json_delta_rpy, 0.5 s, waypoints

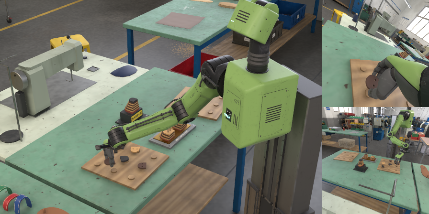R 352 -547 69, 0 -7 -100, -15 -99 7, 37, tips 15 20 124, 24 71 125, 6 71 125, -10 42 56. Base. Camera 891 1055 1283, -38 -78 -49, -90 44 -1

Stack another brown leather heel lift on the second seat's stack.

{"arm": {"position": {"x": 32.6, "y": -18.1, "z": 48.9}, "rotation": {"roll": 0.8, "pitch": 0.5, "yaw": -25.7}, "grip": 0.23, "thumb": {"thumb_x": 2.9, "thumb_y": 30.6, "thumb_z": -9.1}, "index": {"index_x": -2.3, "index_y": -16.0, "index_z": -4.1}, "middle": {"middle_x": 0.1, "middle_y": -14.6, "middle_z": -5.0}, "ring": {"ring_x": 0.0, "ring_y": 0.0, "ring_z": -0.1}}}
